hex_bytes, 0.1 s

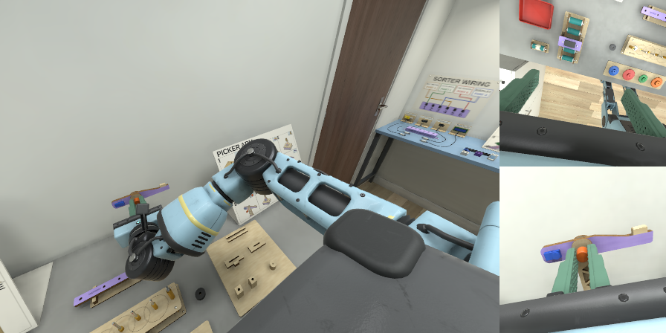R -327 384 367, -57 1 82, 82 0 57, 14. L -516 160 -65, 0 100 0, 80 0 60, 110. Base. Head -37 35. Camera 578, 0 57 82, 100 0 0

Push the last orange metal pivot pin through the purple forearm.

8007FD7E4800800800FFF800800800800800800000800800800800800
